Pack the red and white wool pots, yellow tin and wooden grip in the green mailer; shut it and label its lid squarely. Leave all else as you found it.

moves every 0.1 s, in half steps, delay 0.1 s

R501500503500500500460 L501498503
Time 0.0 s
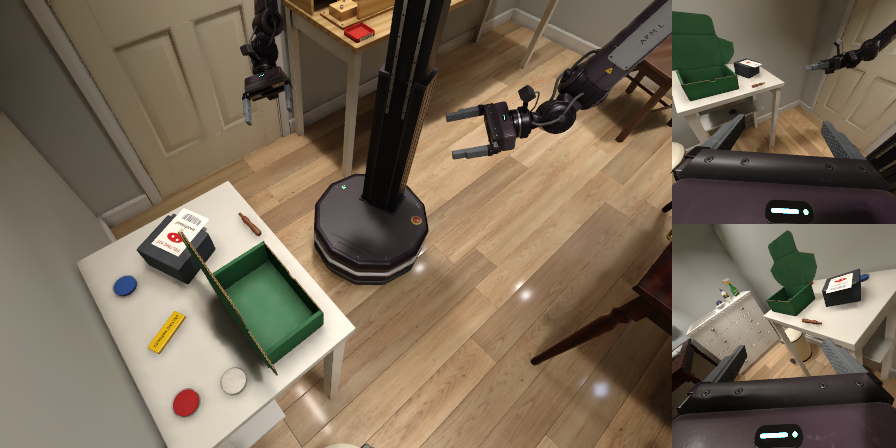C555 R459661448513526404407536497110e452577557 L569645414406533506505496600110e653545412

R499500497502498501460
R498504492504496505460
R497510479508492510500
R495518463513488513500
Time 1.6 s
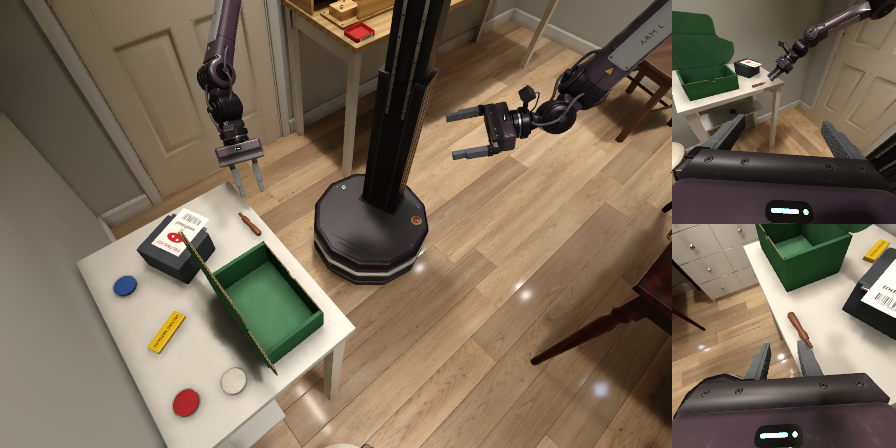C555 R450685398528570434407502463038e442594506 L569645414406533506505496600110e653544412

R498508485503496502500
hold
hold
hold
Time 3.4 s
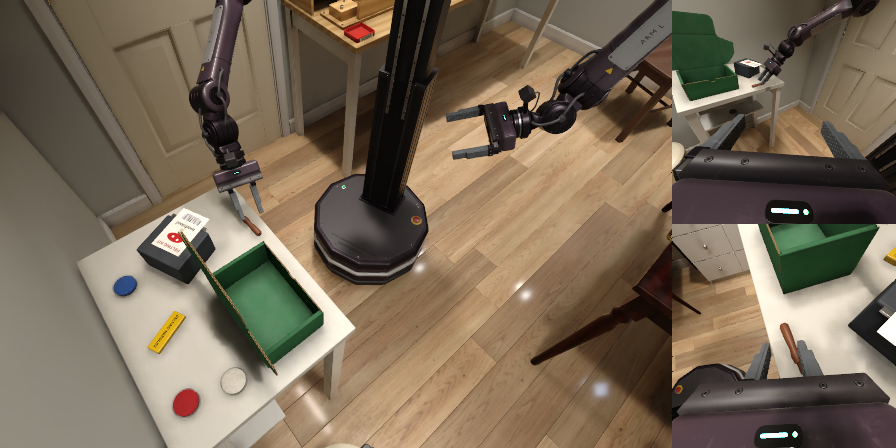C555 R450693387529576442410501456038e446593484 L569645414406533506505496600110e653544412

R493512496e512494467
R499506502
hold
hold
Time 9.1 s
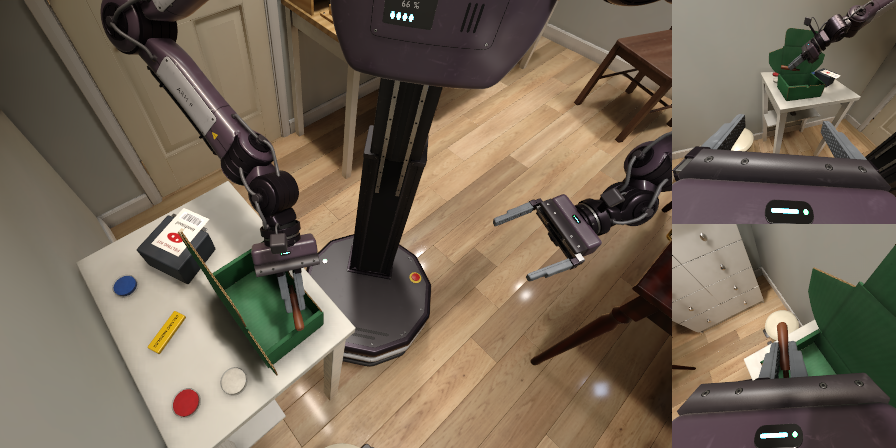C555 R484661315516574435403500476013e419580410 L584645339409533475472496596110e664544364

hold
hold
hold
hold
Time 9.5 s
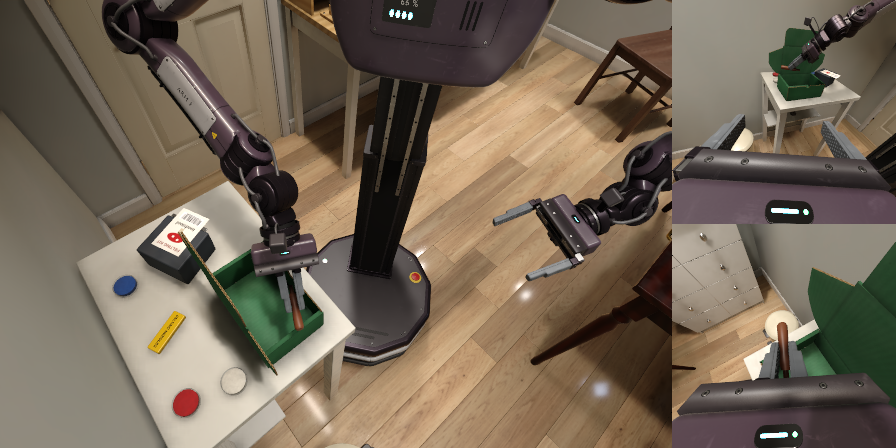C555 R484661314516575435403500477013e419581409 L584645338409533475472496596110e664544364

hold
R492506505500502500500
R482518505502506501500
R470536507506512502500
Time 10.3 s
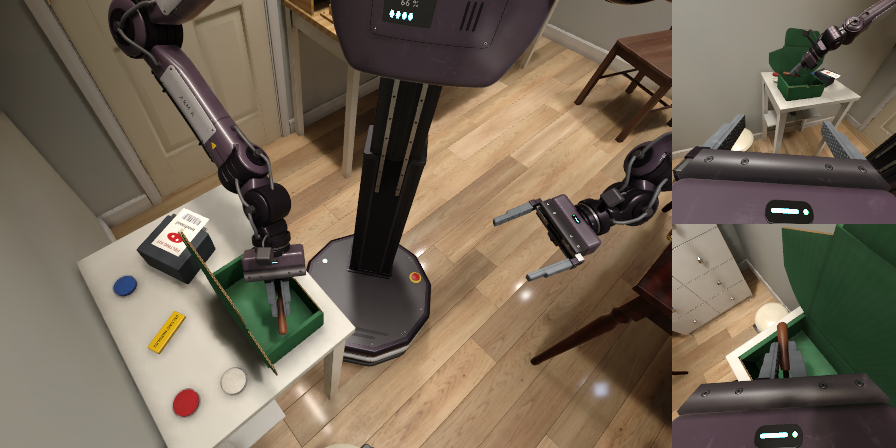C555 R474675316506579439400500490013e423585410 L584645338409533475472496596110e664544364

R466578505508514503500
R476562504506510502500
R485546505503506499500
R493530503
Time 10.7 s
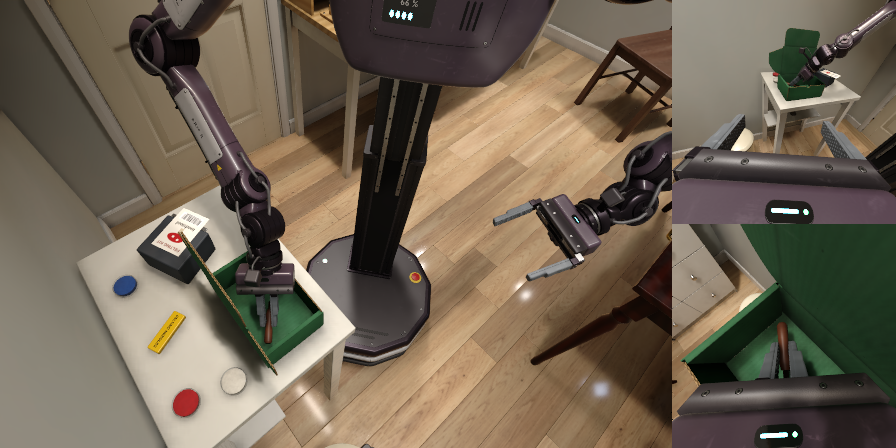C555 R467691317500582442400500500013e428591408 L584645338409533475472496596110e664544364

R496518502500502500513
R499508502
hold
hold
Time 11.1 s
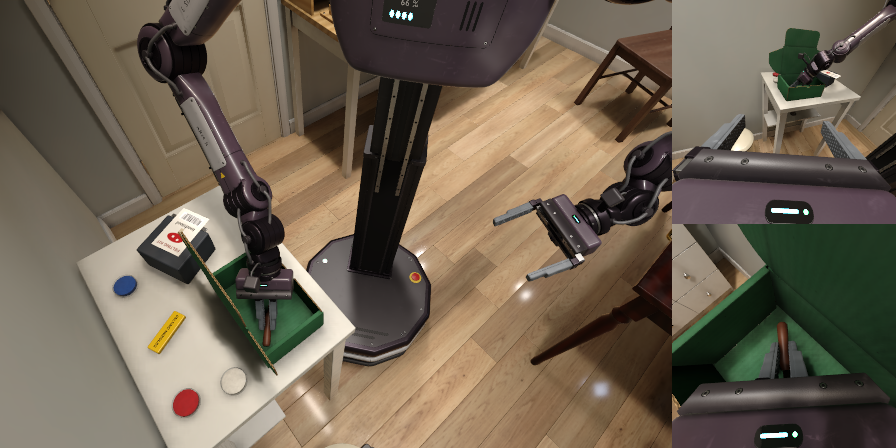C555 R467695317499582443400500501024e429592407 L584645338409533475472496596110e664544364

hold
hold
R498486503
R495470508
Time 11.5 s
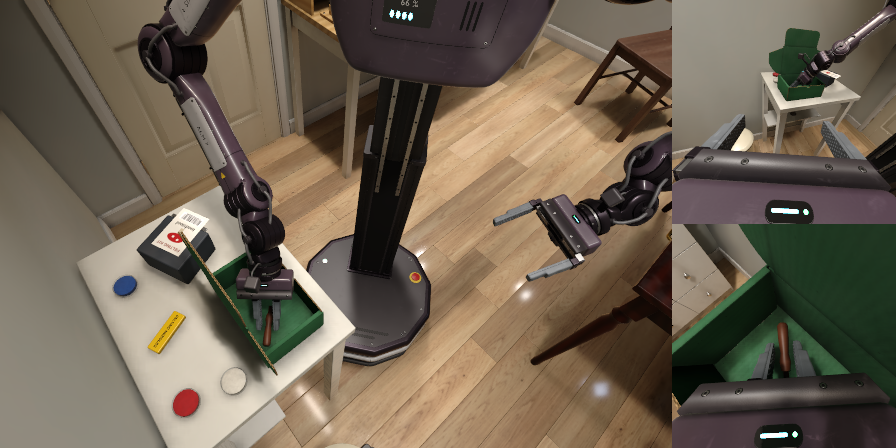C555 R467694317499582443400500501026e429592408 L584645338409533475472496596110e664544364

R486454526502500501500
R476442544503502499524
R466440561
R457444572503502499500
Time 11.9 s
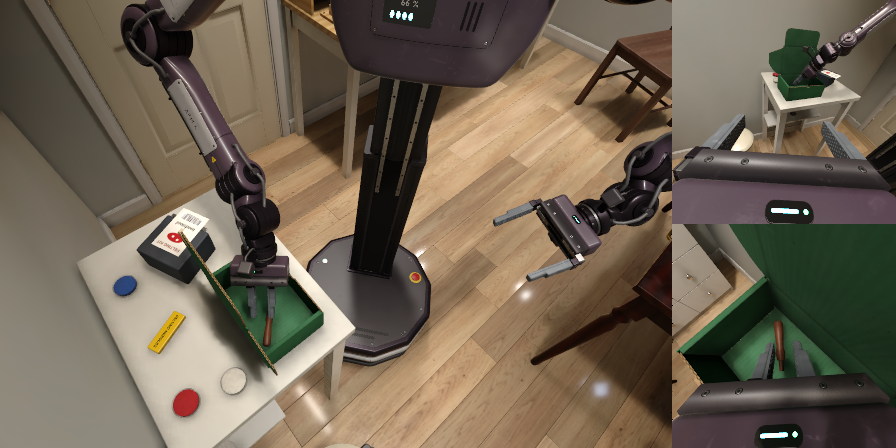C555 R463683324499583444400500502026e420580413 L584645338409533475472496596110e664544364

R451452578504504500500
R445458579503504499500
R439464577503506499500
R434468574504506500500
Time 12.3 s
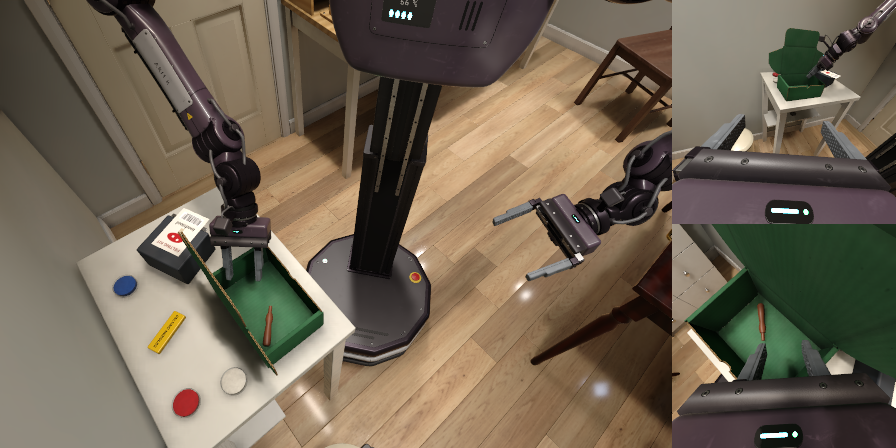C555 R452673341498584446400500505050e410559417 L584645338409533475472496596110e664544364

R425474569504506498500
R418480562504506498500
R411486547506508499500
R405492534506508499500
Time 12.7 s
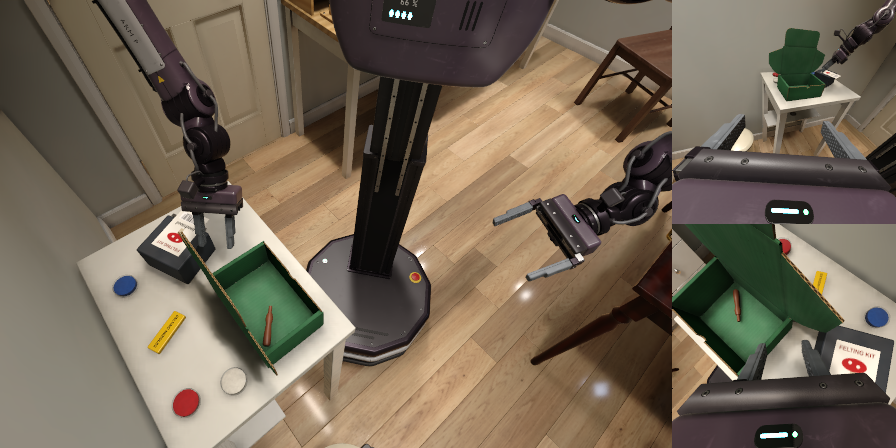C555 R435668355496586449400501510050e406540413 L584645338409533475472496596110e664544364

R401498510507508497500
R404504484508510495500
R416512456508512495500
R432518435508512498500
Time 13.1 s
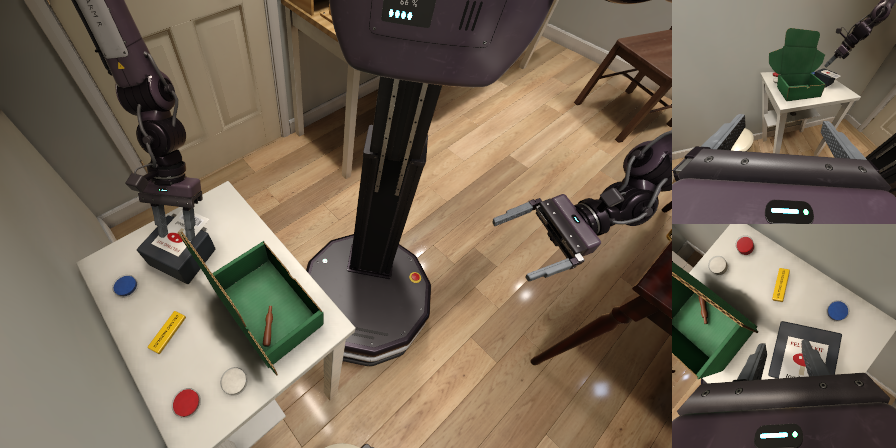C555 R413668355495589454402503517050e406536411 L584645338409533475472496596110e664544364

R451524421508512498500 L501500503
R470528412506514499500
R490534411504514500500
R505538413505514503500
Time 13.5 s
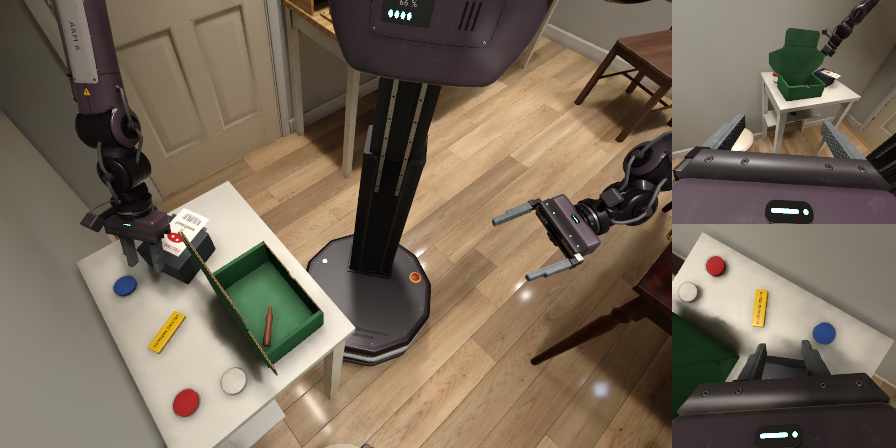C555 R403674336492591459404504527050e408555412 L584645338409533475472496596110e664544364

R517540421505514503500
R522538431503512502500
R518530452502508501500
R512518474501504503500
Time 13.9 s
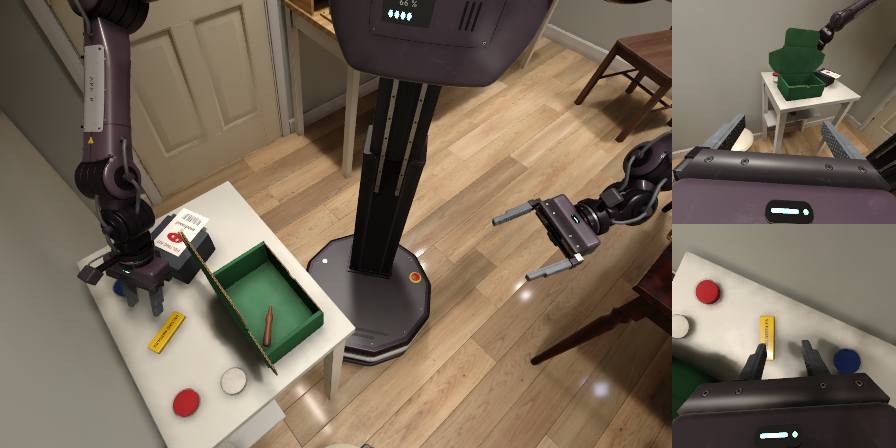C555 R407683319488592463407502536050e414573405 L584645338409533475472496596110e664544364

R505508492501502503500
hold
hold
hold
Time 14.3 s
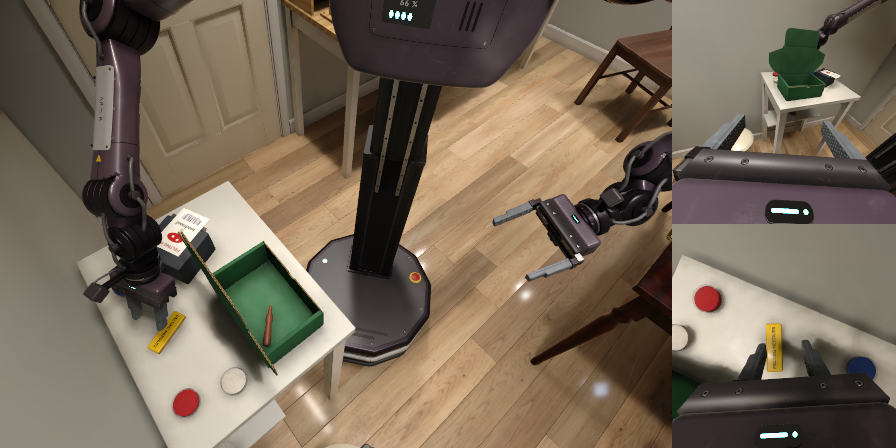C555 R408685317486592463407501538050e415575404 L584645338409533475472496596110e664544364

R503506495500504500500
R507516485500508500500
R512532477500508500500
R512540474500508500500
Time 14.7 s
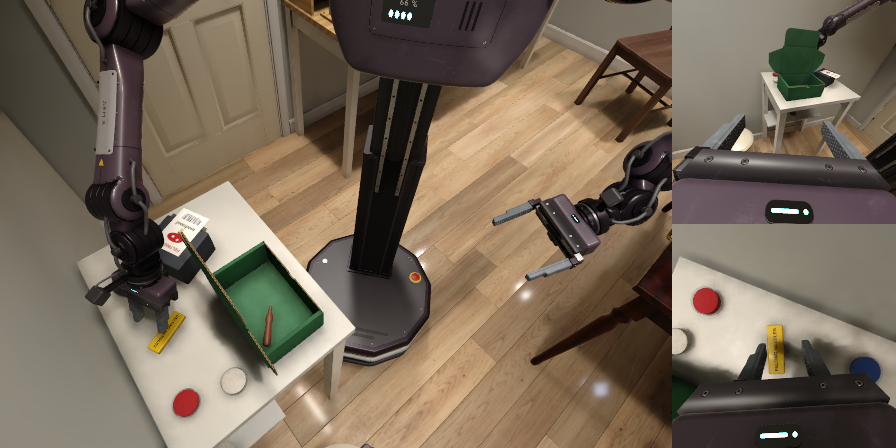C555 R409688315485592464409501541050e418580401 L584645338409533475472496596110e664544364

R510538480499506502500
R505528489
R501518498500502500500
R498508499
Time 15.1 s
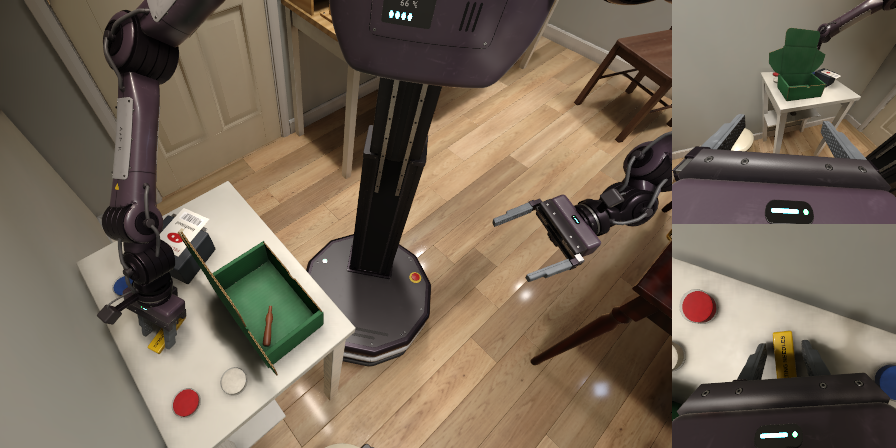C555 R411696311483592465410500544050e422586397 L584645338409533475472496596110e664544364

R500504500
hold
hold
R499498502500500500475
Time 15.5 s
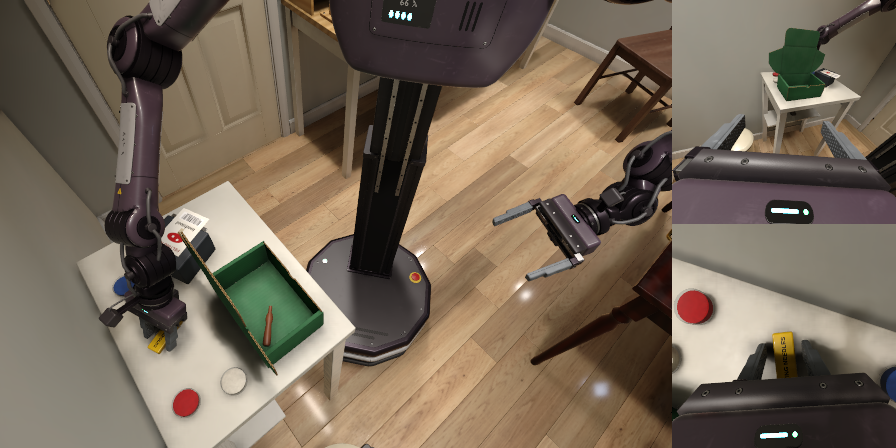C555 R410697310483592465411501545050e423586396 L584645338409533475472496596110e664544364

hold
hold
hold
hold
hold
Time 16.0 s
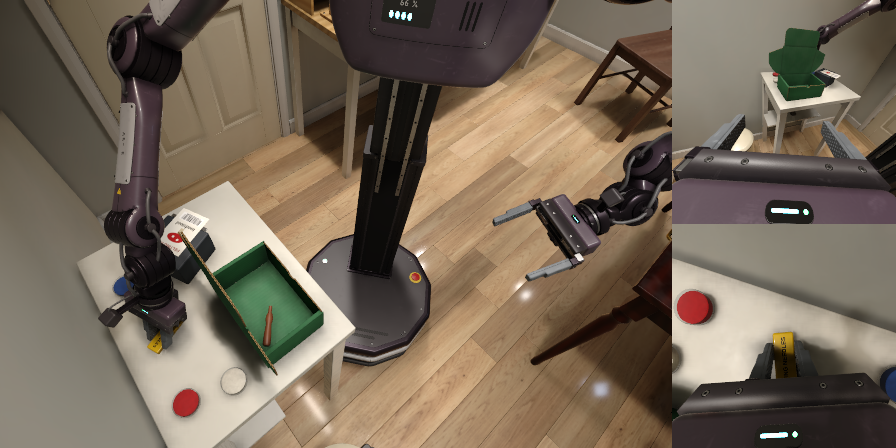C555 R410697310483592465411501545029e423586396 L584645338409533475472496596110e664544364

R501496503
R501486503
R498472506500498500500
R491454518500496500500
R486444529499494497500
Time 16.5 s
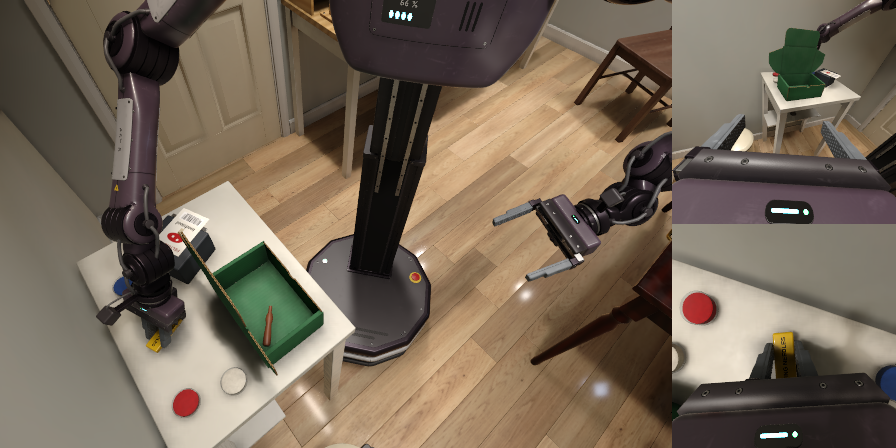C555 R410692311483592465410501544029e419582399 L584645338409533475472496596110e664544364

R487454527499494497500
R492472521499494497500
R498486511
hold
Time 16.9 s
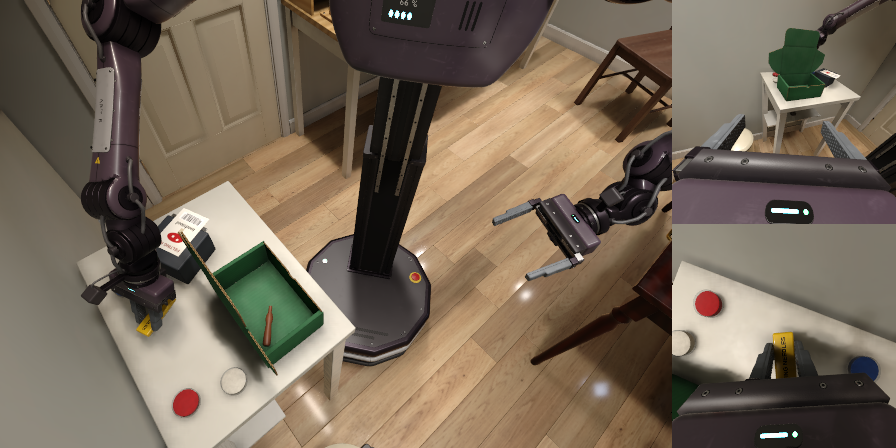C555 R407684317486592464408502540029e415575404 L584645339409533475472496596110e664544364

R499500502
R499500502
R501498503
R498490511500498500500
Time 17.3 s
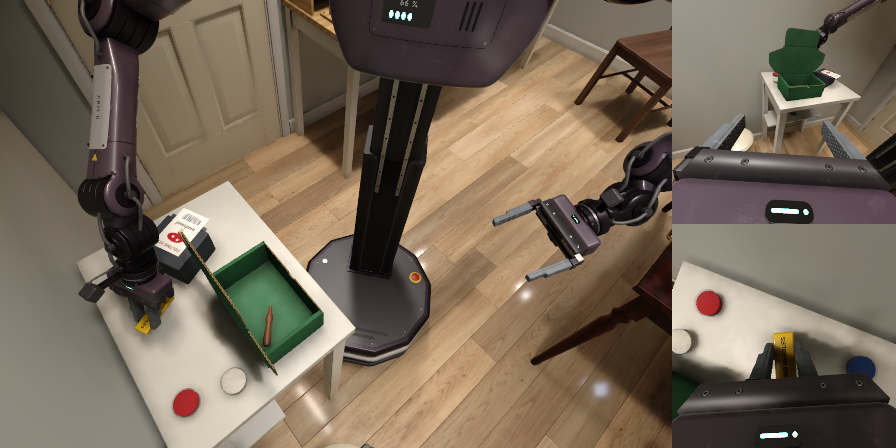C555 R407684316487592464408502540029e415575404 L584645338409533475472496596110e664544364

R493482522500496500500
R486468541499490497500
R483458560499486497500
R486456579499482497500
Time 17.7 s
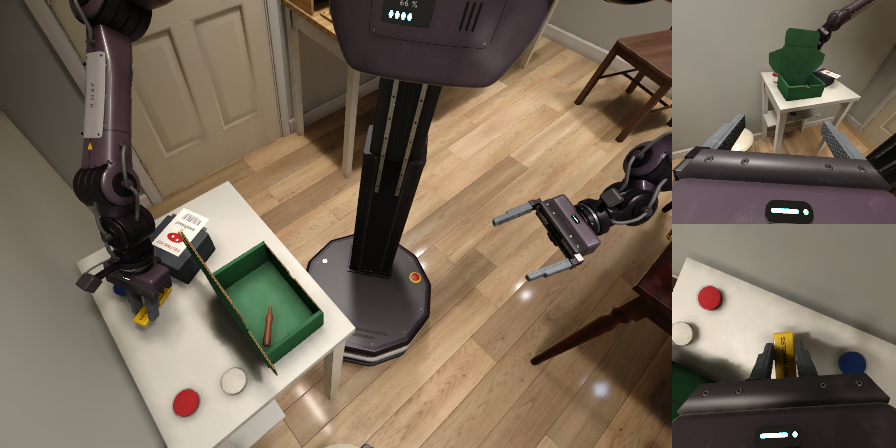C555 R405679323489592463406503535029e410564409 L584645338409533475472496596110e664544364

R495458589499480497500
R512464593499480497500
R526472593499480497500
R543480589498482499500
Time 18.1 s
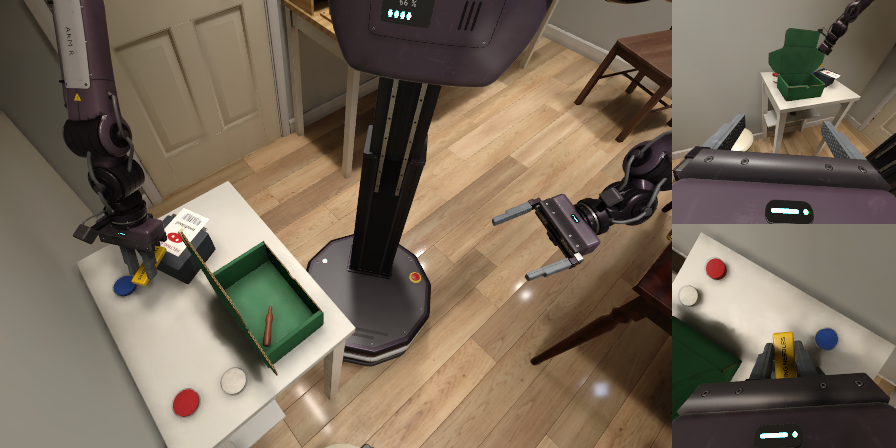C555 R406670343497592462402505521029e406541412 L584645339409533475472496596110e664545364

R556484583500482500500
R569488570501480503500
R583492553501480503500
R592492523501480503500
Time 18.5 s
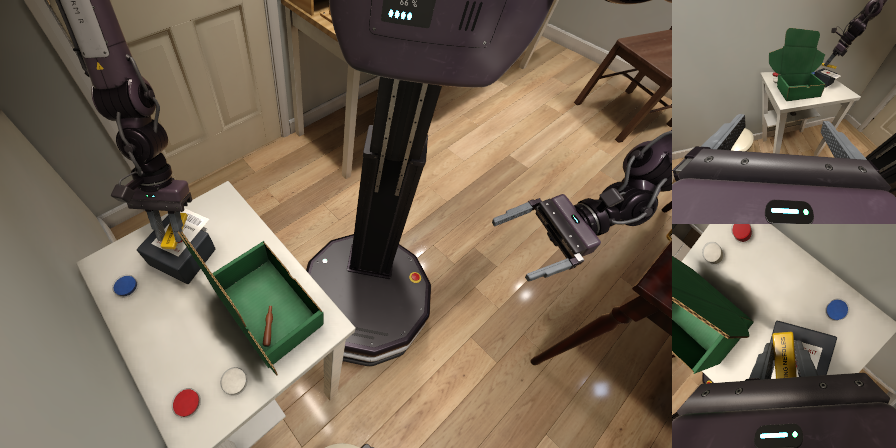C555 R419667359501592462400504506029e406532409 L584645338409533475472496596110e664545364

R595492492501480503500
R591498465503480502500
R584502449503482502500
R579508439503484502500
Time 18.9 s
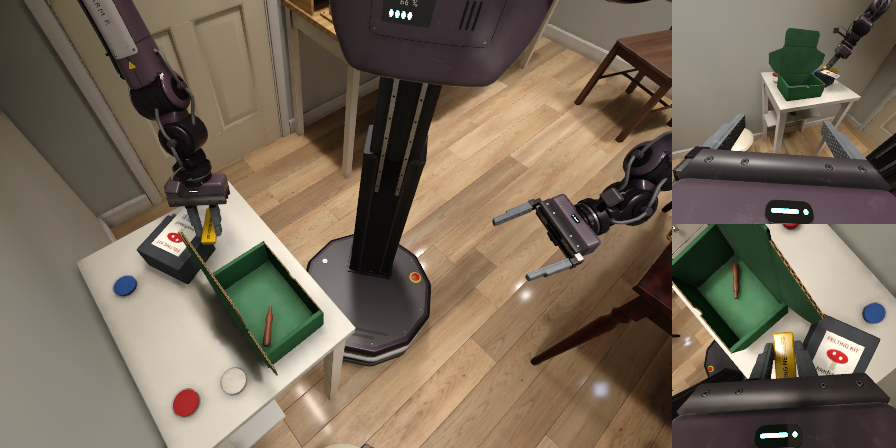C555 R440666355505593463400502490029e406541412 L584645338409533475472496596110e664545364

R574516436503486502500
R571524436502486501500
R570530438502488501500
R570538443502488501500
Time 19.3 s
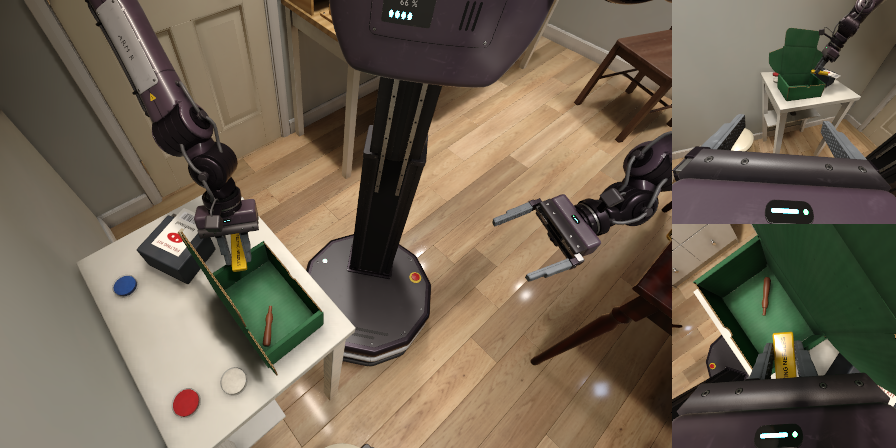C555 R456671341508594466402501480029e412565413 L584645338409533475472496596110e664544364

R569544444502488501500
R567552448502488501500
R562556452502490501500
R551558461500492500500
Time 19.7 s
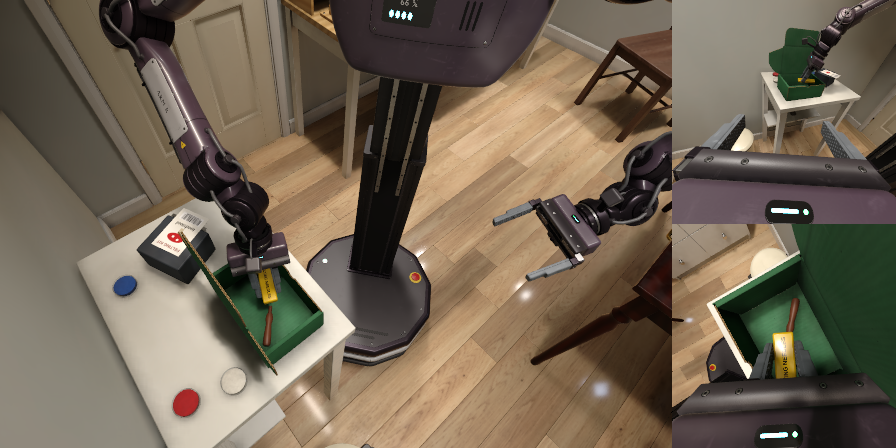C555 R472682328510594468404500471029e423586406 L584645338409533475472496596110e664544364

R539556473499494502500
R522546483499496502500
R510534492500498500500
R503522499
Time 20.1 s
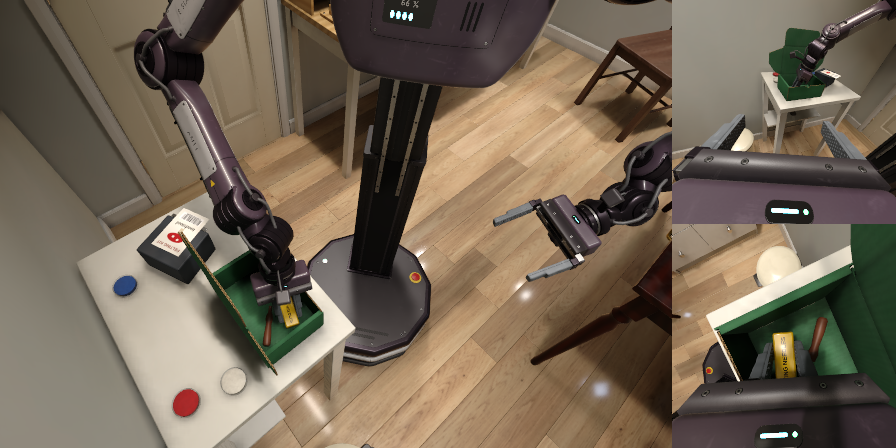C555 R479694322510595469406499467029e431594400 L584645338409533475472496596110e664544364

R501512503500500500510
R499504502500500500509
hold
hold
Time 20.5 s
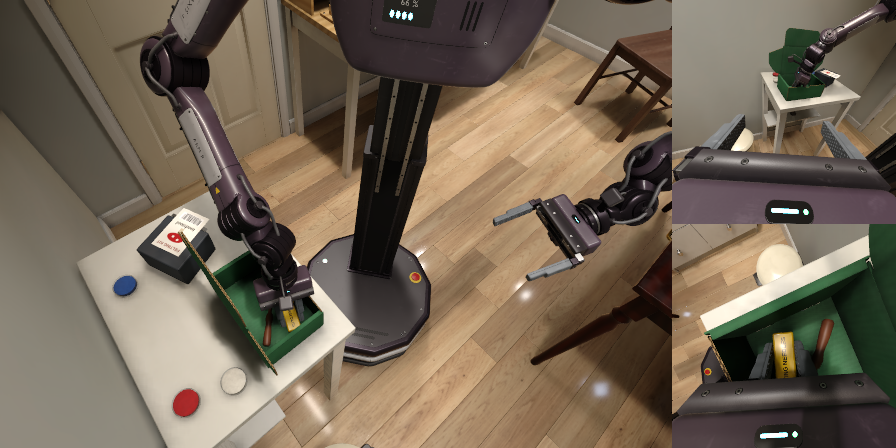C555 R480696322511595469406500466039e431595400 L584645338409533475472496596110e664545364

hold
hold
hold
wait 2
R498486503
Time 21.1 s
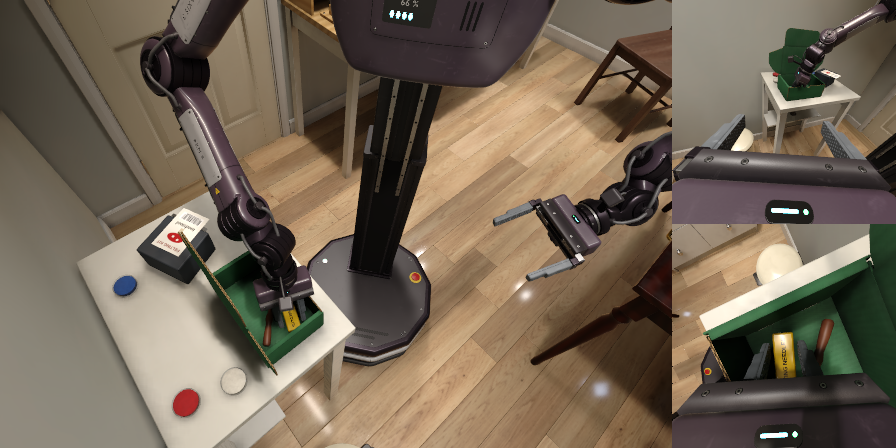C555 R480696322511595469406500466038e431595400 L584645338409533475472496596110e664544364

R498468503
R498442503498498499500
R498420503496498500533
R496404502496498500500e469468518
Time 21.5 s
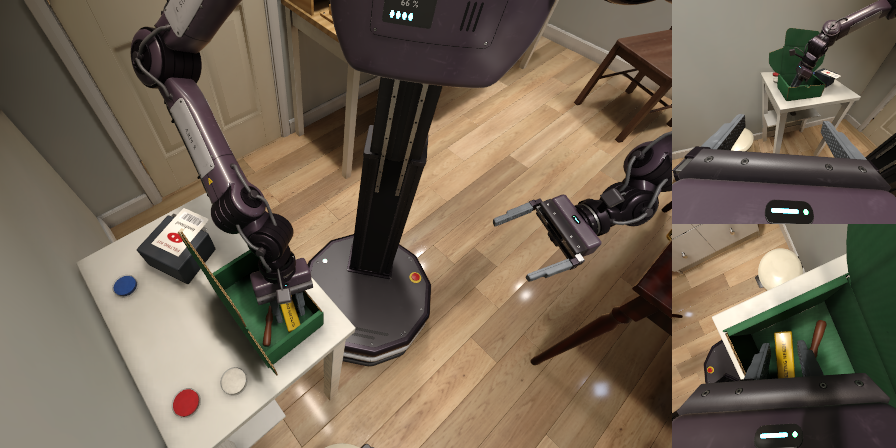C555 R479684322511594468406499466038e426590402 L584645338409533475472496596110e664544364

R493396503496496500500
R491394504492494497500
R489394502490494496500
R487394501490494496500
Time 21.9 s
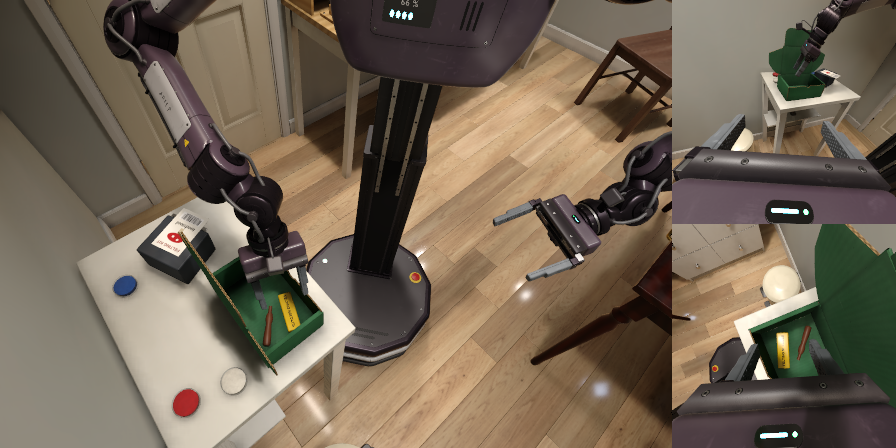C555 R478660322514592463407499462071e418579405 L584645338409533475472496596110e664545364

R485394498490492496500
R482394495489492495500
R479396492488490492500
R474398486488490492500
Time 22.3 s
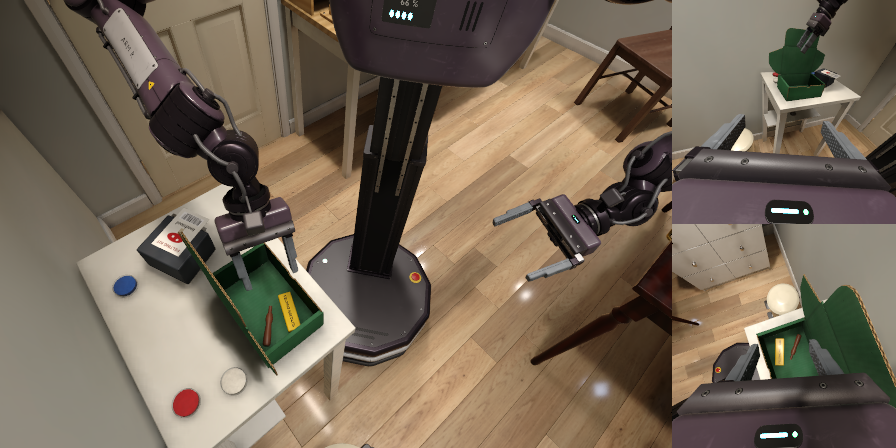C555 R474637321520588456410498456071e410563407 L584645338409533475472496596110e664545364

R466402478488490492500
R456414465489488491500
R449430451488486490500
R440458438490486489500
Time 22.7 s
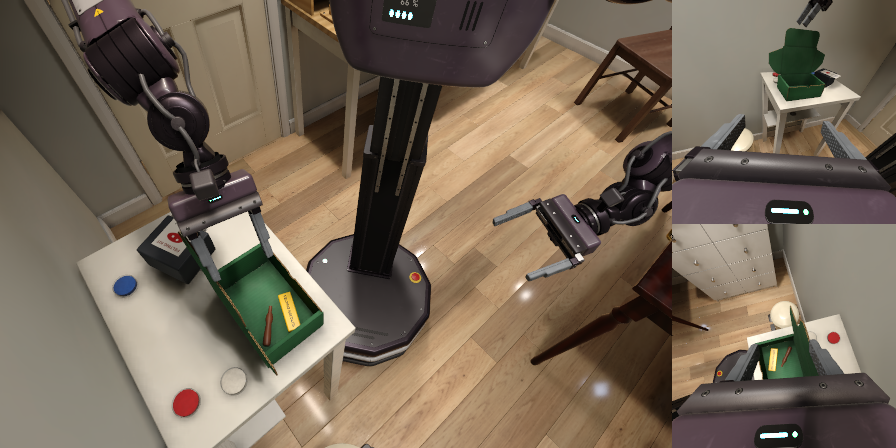C555 R464617313529582451414500449071e406543409 L584645338409533475472496596110e664545364

R434488429493486488500
R439522432495484490500
R447554442496484491500
R461578454498484492500
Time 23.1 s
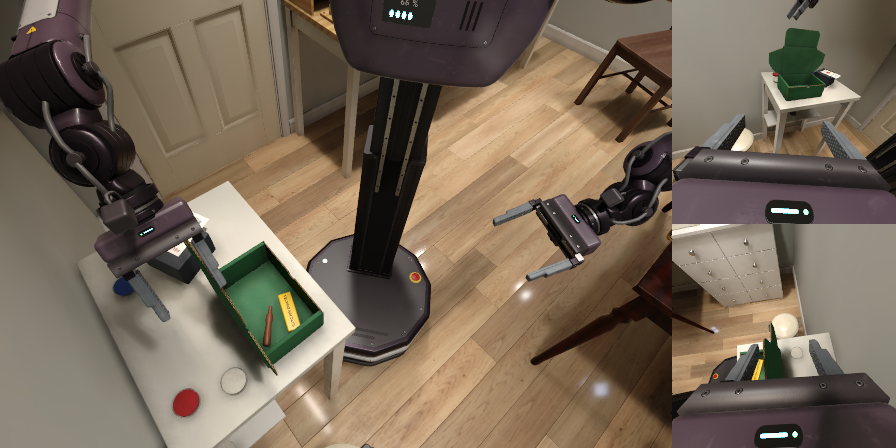C555 R451621298542577452421505439071e408557404 L584645338409533475472496596110e664544364

R473592468499484497500
R484598480500484500500
R491600485501484503500
R496604491501482506500
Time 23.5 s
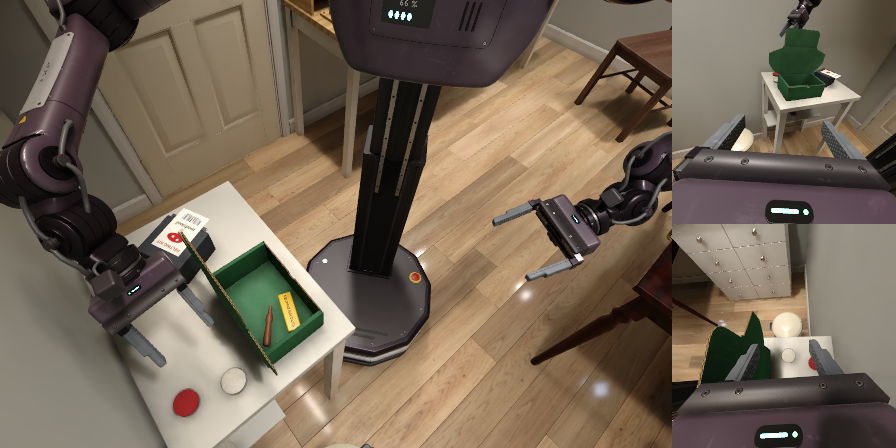C555 R446643292549577458430506429071e413571393 L584645338409533475472496596110e664544364

R502606497500480507500
R506604502499482509500
R508604503499484509500
R510598504500484507500
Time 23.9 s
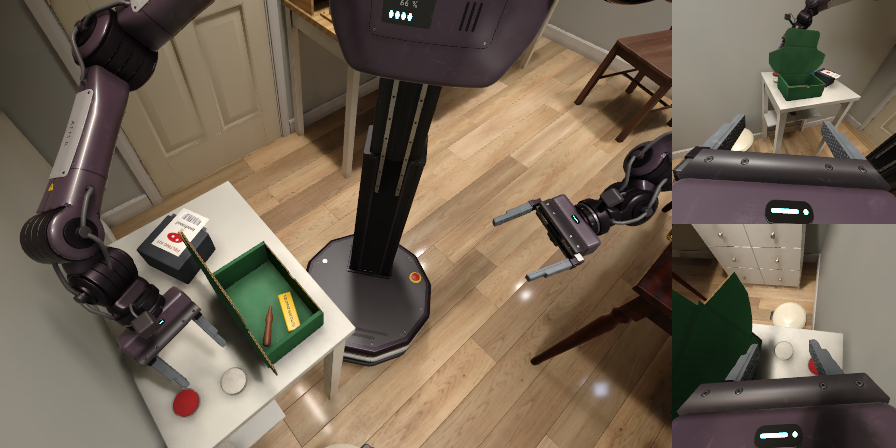C555 R448667291551579466441503419071e421580382 L584645338409533475472496596110e664544364

R512586503500486507500e531512444
R509560501498492506500e518498457
R502536501e511498471
R500516504
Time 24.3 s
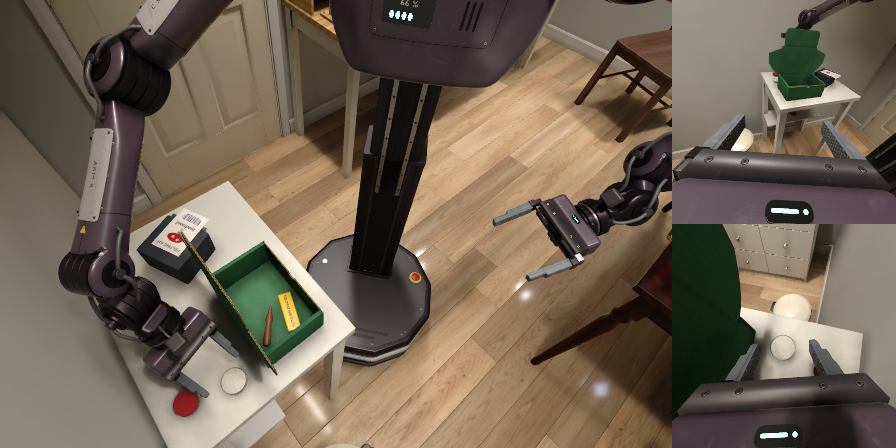C555 R450682291550581469447501415071e425581373 L584645338409533475472496596110e664544364

R500504504500500500500
hold
hold
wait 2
R502498501
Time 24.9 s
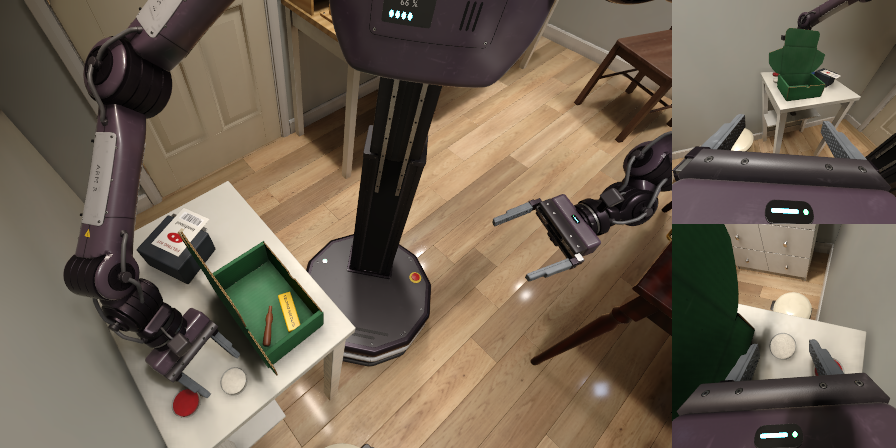C555 R450683291550581469447501415071e426581372 L584645338409533475472496596110e664544364

hold
hold
hold
R504506500502498501500
R509516501501498503500
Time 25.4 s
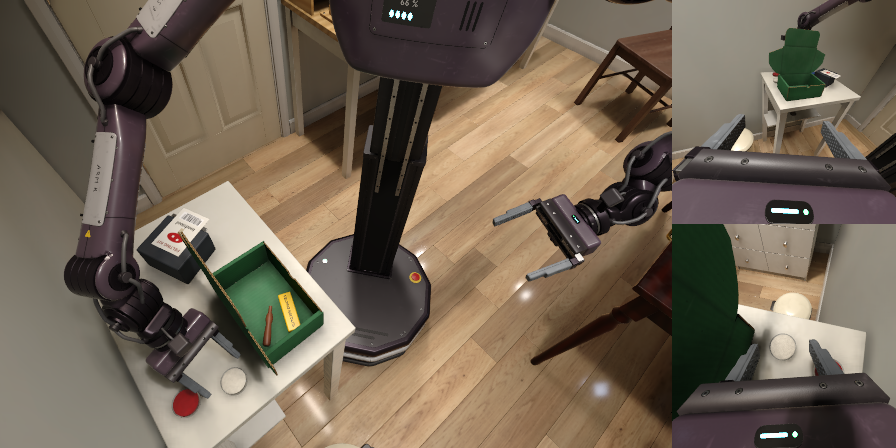C555 R450683291550581470447501415071e426582371 L584645338409533475472496596110e664544364

R512530500501498503500e518506476
R514542500501496503500e527506465
R511538498e530508464
R506532499e527508472
